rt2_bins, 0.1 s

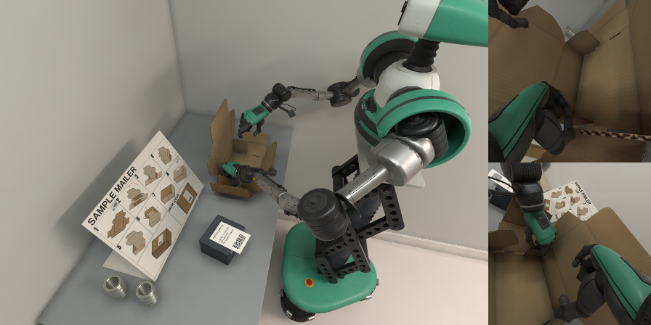R 478 -62 176, 27 7 -96, 65 72 24, 36, tips 15 12 112, 15 82 113, 6 44 74, -10 40 66, -22 39 60. L 517 78 47, 33 -3 -94, -51 83 -21, 0, tips 14 -37 105, 19 -52 109, 7 -45 62, -10 -43 56, -22 -41 51. Base. Camera 317 808 878, 14 -71 -69, -98 -21 2

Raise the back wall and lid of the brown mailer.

0 129 128 129 130 127 128 159 128 128 128 128 128 128 128 128 128 128 128 128 128 128 128 128 125 133 127 127 127 255 128 128 128 128 128 128 128 128 128 128 128 128 128 128 128 128 128 128
